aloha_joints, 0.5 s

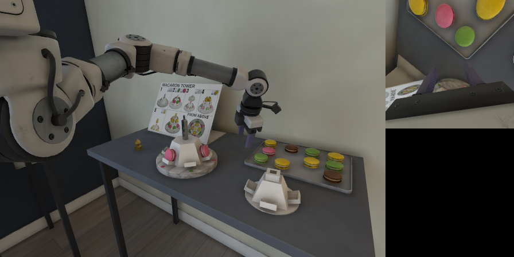R joints -16 106 107 93 95 77 -21, 796 -216 946, 31 16 -94, -78 -53 -35, 62. Torso joints 683. Base. Camera 104 -311 1225, 87 38 -32, 39 -92 -5
[-0.286, 1.852, 1.871, 1.619, 1.656, 1.340, -0.362, 0.56, 0.683, 0.000, 0.000, 0.000]

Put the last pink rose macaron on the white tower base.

[-0.347, 1.773, 1.832, 1.656, 1.847, 1.095, -0.663, 0.56, 0.683, 0.000, 0.000, 0.000]
